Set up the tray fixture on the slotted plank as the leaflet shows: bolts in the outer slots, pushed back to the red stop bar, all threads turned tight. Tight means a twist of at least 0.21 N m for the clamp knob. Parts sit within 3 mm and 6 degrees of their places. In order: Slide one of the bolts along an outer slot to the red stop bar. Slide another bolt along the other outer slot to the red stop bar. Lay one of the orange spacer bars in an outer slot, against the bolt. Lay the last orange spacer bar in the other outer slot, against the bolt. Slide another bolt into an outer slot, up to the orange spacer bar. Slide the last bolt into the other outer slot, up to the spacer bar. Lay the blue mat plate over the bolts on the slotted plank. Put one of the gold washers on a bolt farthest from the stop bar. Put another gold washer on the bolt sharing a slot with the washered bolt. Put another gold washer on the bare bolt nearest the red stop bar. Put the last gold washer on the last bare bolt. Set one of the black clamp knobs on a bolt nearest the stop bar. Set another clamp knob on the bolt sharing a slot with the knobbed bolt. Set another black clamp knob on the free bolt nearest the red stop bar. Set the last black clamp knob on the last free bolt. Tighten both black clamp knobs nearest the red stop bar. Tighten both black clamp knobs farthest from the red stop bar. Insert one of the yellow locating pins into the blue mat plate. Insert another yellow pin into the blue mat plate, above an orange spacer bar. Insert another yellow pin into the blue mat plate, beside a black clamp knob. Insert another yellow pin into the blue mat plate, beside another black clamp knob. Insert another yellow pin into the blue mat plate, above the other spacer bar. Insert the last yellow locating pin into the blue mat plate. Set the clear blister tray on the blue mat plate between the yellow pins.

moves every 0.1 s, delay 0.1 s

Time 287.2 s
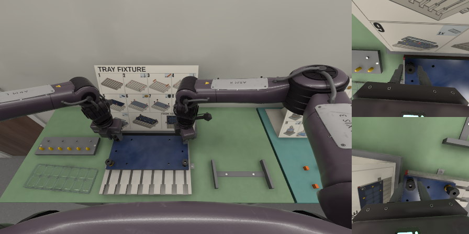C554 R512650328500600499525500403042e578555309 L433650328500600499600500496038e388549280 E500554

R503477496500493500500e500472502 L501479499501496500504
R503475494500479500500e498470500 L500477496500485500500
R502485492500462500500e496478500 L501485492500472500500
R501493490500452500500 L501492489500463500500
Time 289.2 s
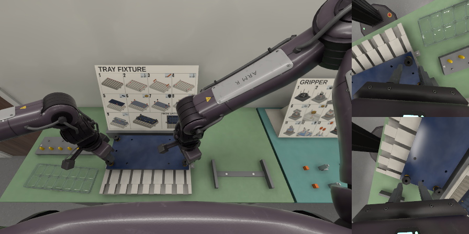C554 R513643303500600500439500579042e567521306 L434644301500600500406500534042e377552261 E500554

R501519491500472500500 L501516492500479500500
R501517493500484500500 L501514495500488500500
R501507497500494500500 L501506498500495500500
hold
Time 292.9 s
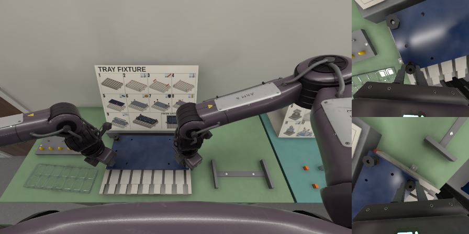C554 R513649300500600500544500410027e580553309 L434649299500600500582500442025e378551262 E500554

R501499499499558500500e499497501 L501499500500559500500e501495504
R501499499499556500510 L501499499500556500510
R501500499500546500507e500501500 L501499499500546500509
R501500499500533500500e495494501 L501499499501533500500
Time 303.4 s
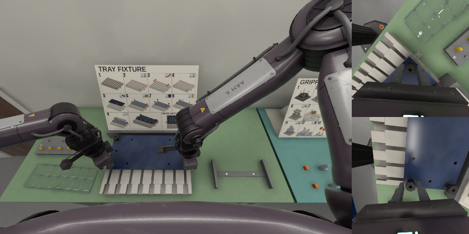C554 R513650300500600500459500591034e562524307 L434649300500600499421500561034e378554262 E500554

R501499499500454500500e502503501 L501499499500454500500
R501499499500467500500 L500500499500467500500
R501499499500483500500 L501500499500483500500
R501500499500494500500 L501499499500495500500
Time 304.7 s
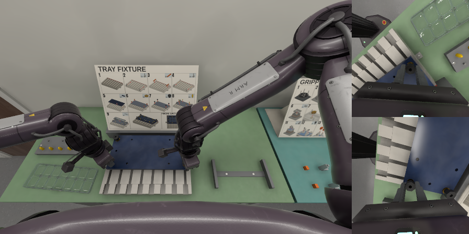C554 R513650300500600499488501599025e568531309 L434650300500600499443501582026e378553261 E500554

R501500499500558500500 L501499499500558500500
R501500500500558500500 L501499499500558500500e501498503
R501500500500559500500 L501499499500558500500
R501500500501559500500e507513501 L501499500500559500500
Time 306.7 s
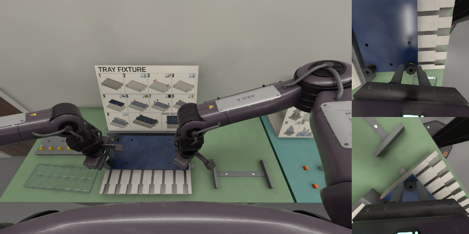C554 R513650300500600500441499419034e581552309 L434650300500600499486499401034e378550263 E500554

L500499499
hold
hold
hold
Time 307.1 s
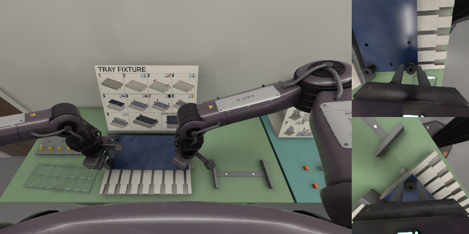C554 R513650300500600499442499419034e580552309 L434650300500600500487500401034e378550263 E500554

R501499499500475500500 L501499499500475500500
R501499499500451500500e493487502 L501499499500450500500
R501499499501443500500 L501499499500443501500
R501499499501442500500 L501500498500442501500
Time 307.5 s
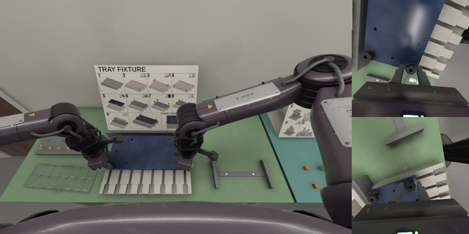C554 R513650300500600500497500400034e578548309 L434650300500600499545499411034e378551263 E500554

R501499499500441500500e493485501 L501499499500441500500e501499501
R501500499500441500500 L501499499500442500500
R501500499500442500500e493483501 L501499499500442501500
R501499498500442500500 L501500498500442501500
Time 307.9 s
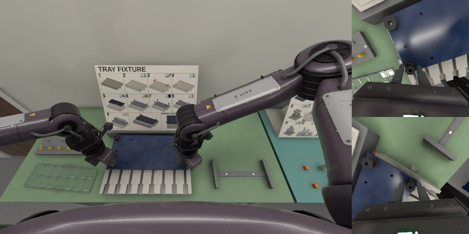C554 R513650300500600500576500436034e575541310 L434650299500600499598500479034e378551263 E500554

R500499499500442501500 L501499499501442501500
R500500499500442501500e491485499 L501499499500441500500
R502499499500442500500 L501499499500441500500
R501499499500442500500 L500499499500442501500
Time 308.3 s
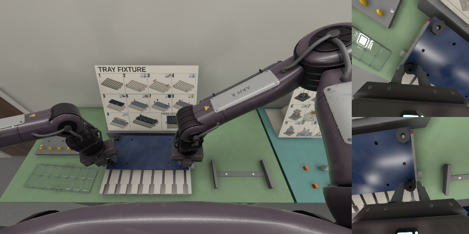C554 R513650300500600500598500519034e570534310 L434650299500600499577500564034e378553262 E500554

R501499499500441500500e488484498 L501499499500442501500e501500503
R501500499500442500500e493489499 L501499499500442500500
R501500500500442501500e497495499 L501499499500442500500
R501499499500441501500e501501500 L501499499500441501500
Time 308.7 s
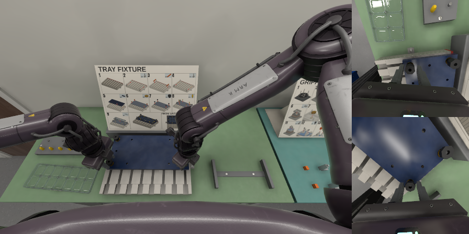C554 R513650300500600499546501589034e567530309 L434650300501600499499501600034e378553261 E500554

R502499499500441500500 L501499499500441501500
R501500499500442500500 L502500499500442500500
R500500499500442501500 L501500499500442500500
R501499498500444501466 L500499499500444501466
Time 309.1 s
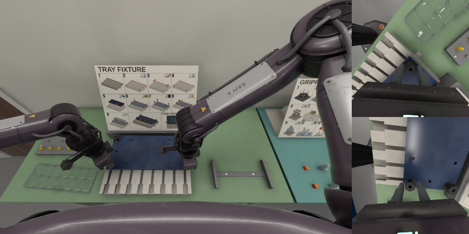C554 R513650300500600499459501591034e564526308 L434650299500600499421501561034e378554261 E500554

R501499499500454500500e495495498 L500499499500454501500e502499502
R501499499500467500500e502504501 L501499499500467500500
R501500499500483500500 L502499500500482500500
R502500499500495500500
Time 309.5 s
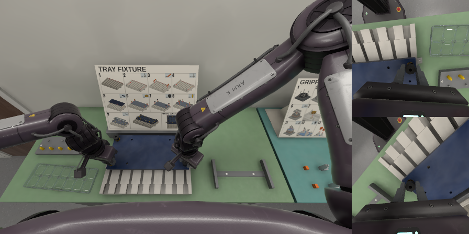C554 R513650300500600499419500559026e563525308 L434650300500600499401500513027e378554261 E500554

L502499499
hold
hold
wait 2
R502500499500525500500 L501499499500525499500
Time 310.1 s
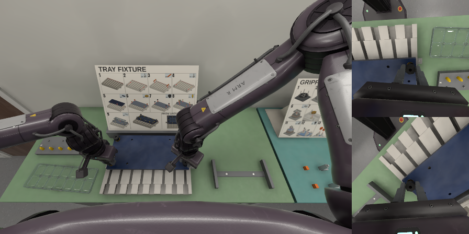C554 R513650300500600499419500559026e563525308 L434650300500600499401500513026e378554262 E500554

R501500499500550500500 L501499499500550499500
R501500499500558500500 L502499499500558500500
R502500499500558500500e509515502 L502499499500558500500
R502500499500558500500 L502499499500558499500e500496502
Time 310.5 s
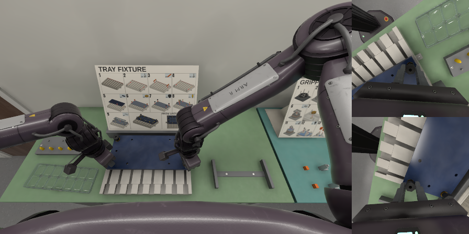C554 R513650300500600500477500597026e569532309 L434650300500600499434500575026e378554262 E500554

R502500499500559499500 L501499499500558499500
R502500499500558499500 L501499499501558500500
R502500499500558500500 L501499499501559500500
R501500499500559500500 L501499499500559500500
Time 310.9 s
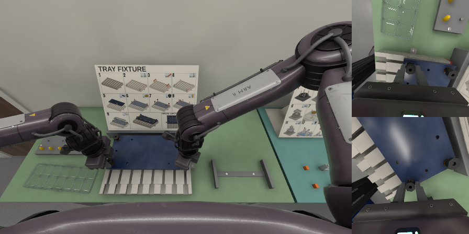C554 R513650300499600500570501572026e575539310 L434650299500600500528500596026e378553262 E500554

R501500499500559499500e506515501 L501499499500558500500e501497503
R502500499499558499500 L501499499500558500500
R502500499500558500500 L501499499500559500500
R502500499500558499500e506514499 L501499499500559500500
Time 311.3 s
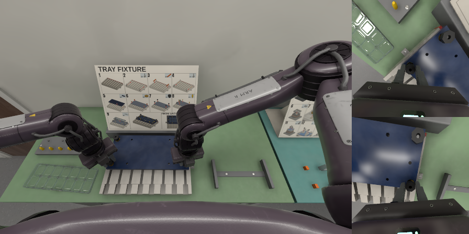C554 R513650300500600500600500501026e578546310 L434650299500600499587500548026e378552262 E500554

R502500499500559499500 L501499499500558500500e501497503
R501500499500559499500 L501499499500558499500
R501500499500558500500 L501499500500559499500
R502500499500558500500 L501499499500559500500e500497503
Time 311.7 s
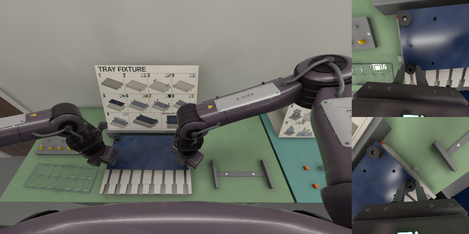C554 R513650300500600500563500422026e580552309 L434650299500600499592500462026e378552263 E500554

R502500499499559500500e500500500 L501499499501558500500
R501500499499559500500 L501499500500558499500
R501500499500556499510e498500501 L501499500500557499510
R501500499500545499508 L502499500501546500507
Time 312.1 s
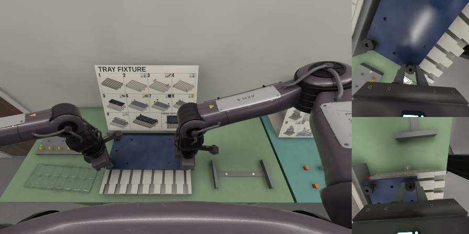C554 R513650300500600500479500402026e581553309 L434650300500600499528499404026e378550263 E500554

R501500499500533500500 L502499500501533500500
R501500499500518500500 L502499500500518500500
R501499499
hold
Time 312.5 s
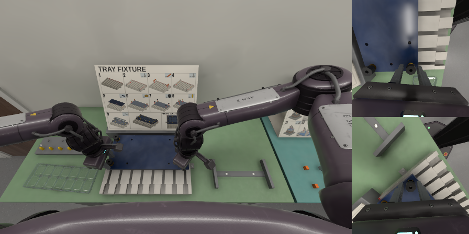C554 R513650300500600500441500419034e581555309 L434650300500600499486499401034e378550263 E500554

hold
hold
hold
hold
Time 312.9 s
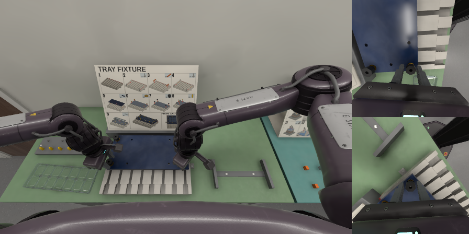C554 R513650300500600500442500419034e581555309 L434650300500600499487499401033e378550263 E500554

R501500499500475501500e499491501 L501499499500477500500
R501500499500450501500 L500499499500453500500
R501499499500443500500 L500499498500445500500e500500500
R501499499500442500500 L501499499501445501500
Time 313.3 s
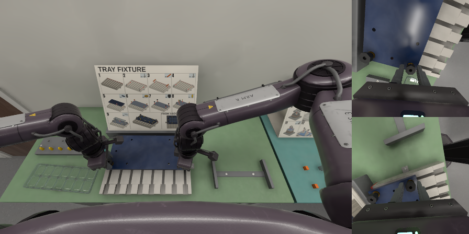C554 R513650300500600499497499400034e579550309 L434650299500600499542499409033e378550262 E500554

R501499499500442500500e493486502 L501499500501446501500
R501499499500442501500 L501500499500446500500
R501500499500442501500e493483501 L501499499500445500500
R501500499501441500500 L501499498500445501500
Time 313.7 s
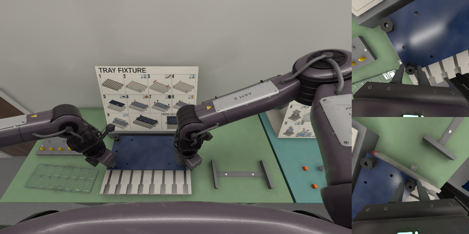C554 R513651300500600499576499435034e576545310 L434651300500600499596500471033e378552262 E500554

R501499499501441500500 L501499499500445501500
R501499499500442500500 L501499499500445500500
R501499499500442500500e492484500 L501499499500446500500
R501499499500442501500 L501499499500446501500
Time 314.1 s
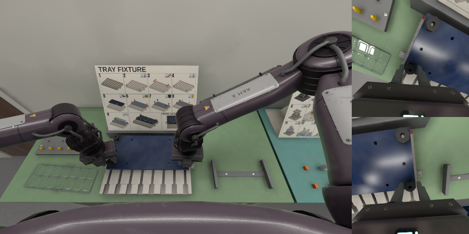C554 R513651300500600500598500520034e572538310 L434650299500600499586500552033e378553262 E500554

R501500499500442501500e489483498 L501499500500445501500
R501500499500442500500 L501500499500445500500e501499502
R501499499500441500500 L501499499501445500500
R501499499500441500500e496495499 L501499499500445501500
